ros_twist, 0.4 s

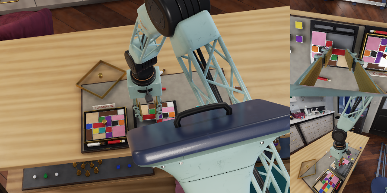R 692 320 855, 0 0 -100, 1 100 0, 51. Base. Camera -291 300 2301, 60 1 -80, -9 -99 -8

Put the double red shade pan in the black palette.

twist: {linear: {x: 0.002, y: -0.003, z: 0.001}, angular: {x: 0.01, y: -0.01, z: 0.02}}
gripper: {position: 0.066}
cmd_vel: {linear: {x: 0.000, y: 0.000}, angular: {z: 0.000}}
